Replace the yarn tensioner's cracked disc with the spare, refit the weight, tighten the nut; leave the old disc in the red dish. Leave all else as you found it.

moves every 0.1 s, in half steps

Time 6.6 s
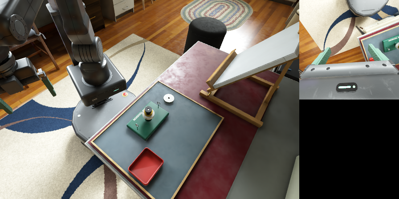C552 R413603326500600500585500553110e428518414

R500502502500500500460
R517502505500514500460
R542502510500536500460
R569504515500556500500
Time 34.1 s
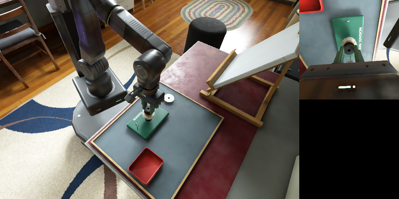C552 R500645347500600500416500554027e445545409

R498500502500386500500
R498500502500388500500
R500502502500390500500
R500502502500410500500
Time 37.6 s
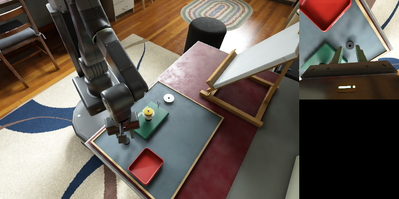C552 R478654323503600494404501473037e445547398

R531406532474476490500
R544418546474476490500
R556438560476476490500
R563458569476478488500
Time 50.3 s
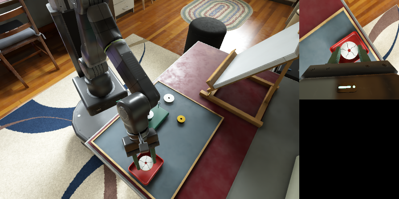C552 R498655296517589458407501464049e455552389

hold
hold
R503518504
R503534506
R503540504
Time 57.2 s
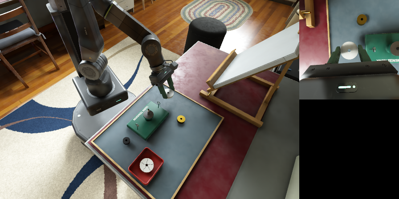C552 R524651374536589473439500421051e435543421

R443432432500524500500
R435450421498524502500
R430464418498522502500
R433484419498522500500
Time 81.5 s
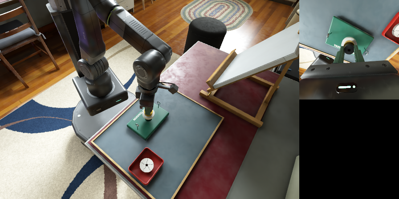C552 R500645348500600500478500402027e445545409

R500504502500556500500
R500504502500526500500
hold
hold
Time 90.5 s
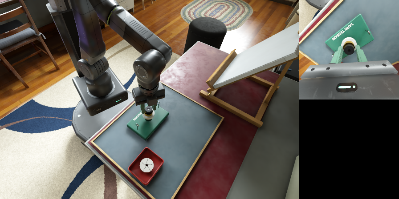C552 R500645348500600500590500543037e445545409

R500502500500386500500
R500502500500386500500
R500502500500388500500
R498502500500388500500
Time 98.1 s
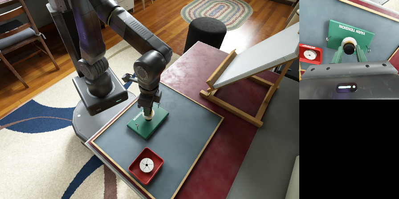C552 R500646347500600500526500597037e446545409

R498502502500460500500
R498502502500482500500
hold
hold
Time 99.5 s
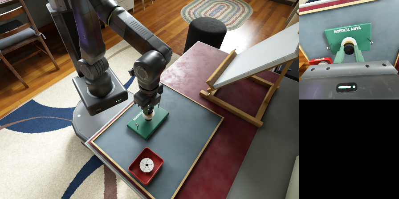C552 R500646348500600500574500567027e446545409

R500502500500592500500
R500502500500592500500
R500502500500592500500
R500502500500586500500
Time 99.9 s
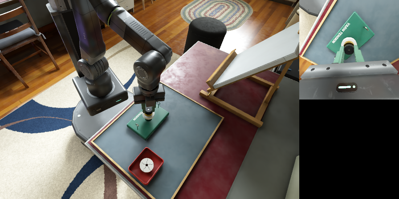C552 R500646348500600500600500506027e446545409

R500502500500556500500
hold
hold
hold
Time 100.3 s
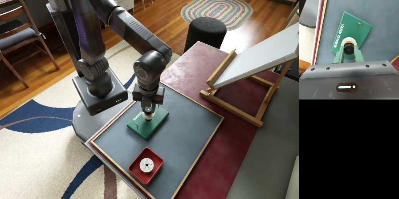C552 R500646348500600500598500481027e446545409

R500502500500538500500
R500502500500576500500
R500502500500588500500
R500502500500582500500
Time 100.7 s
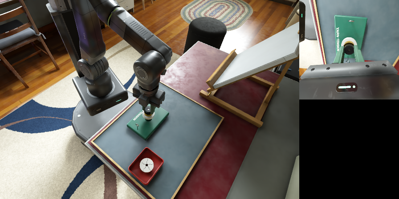C552 R500646348500600500583500444027e446545409

R500502500500570500500
R500502500500560500500
R500502500500546500500
R500502500500534500500
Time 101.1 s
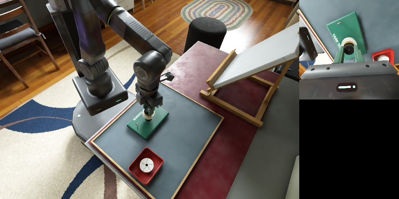C552 R500646348500600500554500416027e446545409

R500502500500522500500
hold
hold
R500502500500506500523
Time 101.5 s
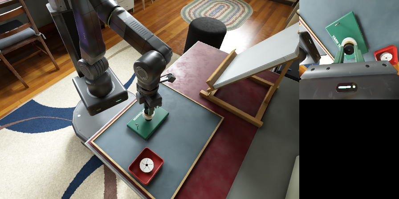C552 R500646348500600501548501412027e446545409

hold
R500500500
R498500500
hold
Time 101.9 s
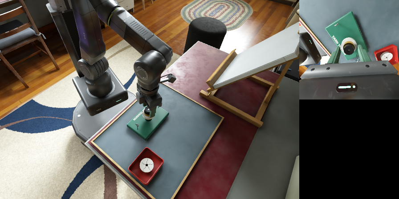C552 R500646348500600501546501411050e446545409

hold
hold
R500484500498500498500
R500464500495500495500
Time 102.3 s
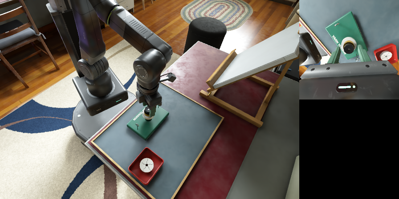C552 R500643347501600500546499411050e445545410

R500452500488500488500
R498448500479500481500
R495446505474500478500
R493442507474500476500
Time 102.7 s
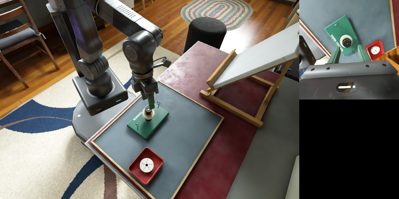C552 R499632348514598485544480413050e434543418

R493444509474500474500
R491446507474500476500
R491458507479500481500
R495472505486500486500
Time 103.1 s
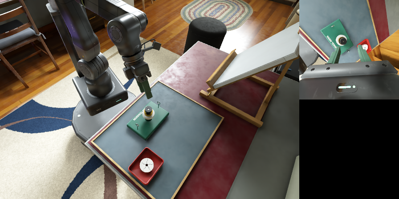C552 R498621350530590469539459418050e418543429

R498488502493500493500
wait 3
R500502500
hold
hold
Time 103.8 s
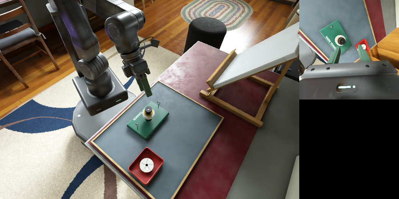C552 R498620350531589467538456419050e416543431

R500504498
hold
hold
hold
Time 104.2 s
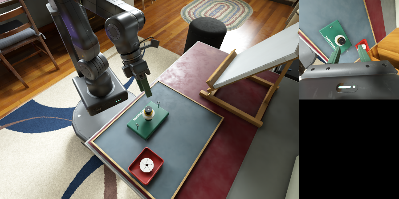C552 R498620349531589467538456419050e416543431

hold
hold
hold
hold
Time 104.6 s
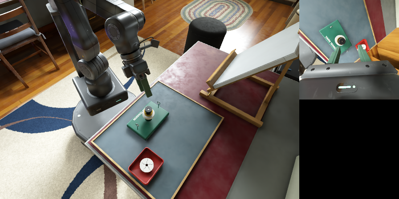C552 R498620349531589467538456419050e416543431

hold
hold
hold
hold
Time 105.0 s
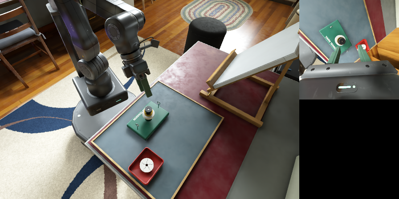C552 R498620349531589467538456419050e416543431

done
